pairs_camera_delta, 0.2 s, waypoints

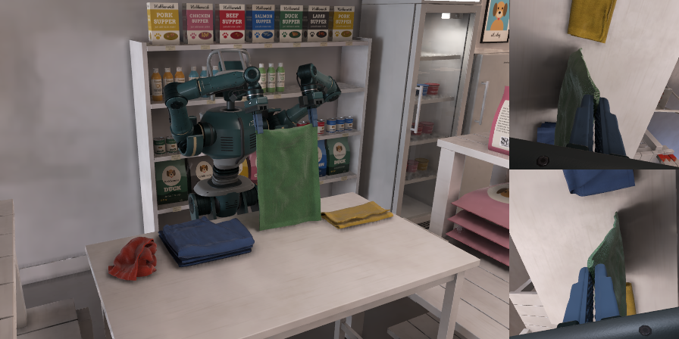R 18 -147 1712, 13 99 6, -43 0 90, 4. L 237 -182 1813, 14 99 5, 44 -2 -90, 4. Base. Camera 1723, 1 -95 -33

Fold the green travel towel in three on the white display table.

R: position x=-7 y=-31 z=+6 rotation rx=-1.5 ry=+0.1 rz=-0.5 grip=-4 | L: position x=-8 y=-30 z=+6 rotation rx=-1.3 ry=+0.1 rz=-0.3 grip=-4 | base forward=+0 left=+0 turn_left=+0.0
